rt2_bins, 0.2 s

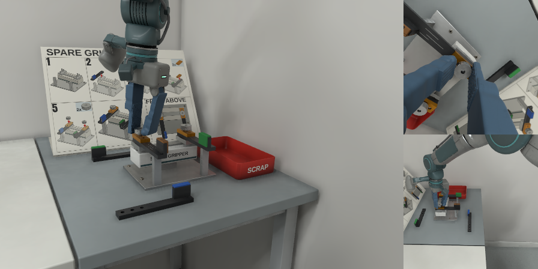R 668 -334 103, 10 7 -99, 78 61 12, 24. Base. Camera -23 -195 280, 89 -38 -26, -39 -92 3

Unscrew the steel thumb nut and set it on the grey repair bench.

0 125 131 128 128 128 214 255 128 128 128
